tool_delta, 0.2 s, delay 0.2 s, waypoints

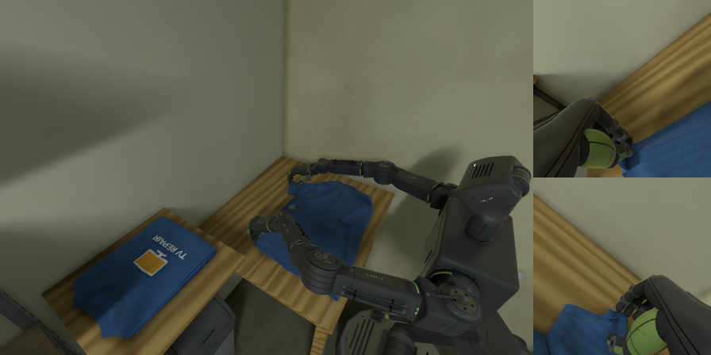R 134 912 1152, -22 96 15, -80 -26 54, 32, tips 16 23 124, 21 70 125, 4 71 126, -13 71 121, -27 73 109. L -59 873 745, -17 98 11, 81 20 -55, 0, tips 15 -39 125, 21 -52 126, 2 -49 126, -13 -47 121, -28 -49 109. Base. Camera 1745, -1 60 80, 100 2 0

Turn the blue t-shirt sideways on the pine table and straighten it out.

R499497511500500500500t500499500i500501500m500500500r500499500l500500500 L500499499501500500500t504467483i499520491m503509495r500500500l500499500 B500500500
